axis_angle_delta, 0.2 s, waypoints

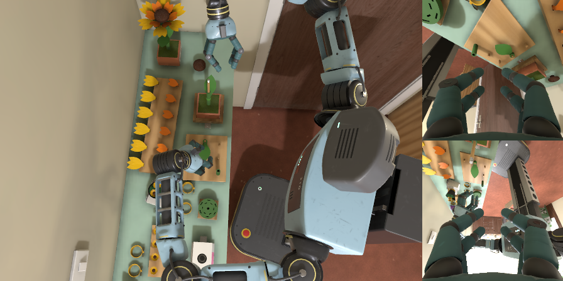R 417 -246 387, -34 54 -77, -86 -51 2, 28, tips 19 -22 131, 19 22 131, -19 22 131, -19 -22 131. L 410 -14 162, -27 -42 -87, 83 -56 1, 29, tips 19 22 131, 19 -22 131, -19 -22 131, -19 23 131. Base. Camera 288 254 1284, 9 -28 -95, -94 -33 0

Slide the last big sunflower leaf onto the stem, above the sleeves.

right position: -4.7 3.0 6.1; rotation: 0.41 0.84 0.36 0.7; thumb: 0.0 0.0 0.0; index: 0.0 0.0 0.0; middle: 0.0 -0.1 0.0; ring: 0.0 0.0 0.0
left position: 1.2 -5.6 -5.0; rotation: -0.44 0.15 0.88 20.9; gripper: 2.9; thumb: 0.0 0.0 0.0; index: 0.0 0.0 0.0; middle: 0.0 0.0 0.0; ring: 0.0 0.0 0.0
base: 0.0 0.0 0.0
